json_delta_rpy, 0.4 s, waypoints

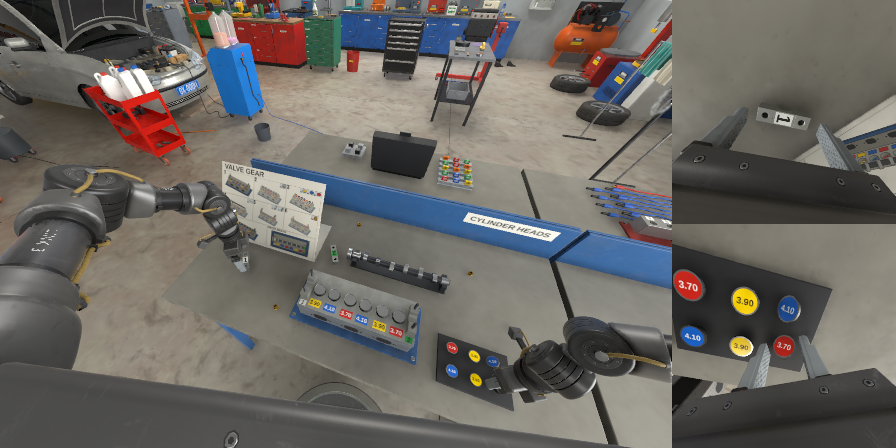R 250 -409 23, 0 0 -100, 24 -97 0, 42. L 544 398 39, 0 0 -100, 93 37 0, 96. Base. Camera 129 8 737, 66 7 -75, 11 -99 0

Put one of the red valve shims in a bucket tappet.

{"right": {"position": {"x": 0.1, "y": -0.1, "z": -0.1}, "rotation": {"roll": 0.1, "pitch": -0.1, "yaw": 0.0}, "grip": 0.27}, "left": {"position": {"x": -0.2, "y": 0.1, "z": 0.0}}}
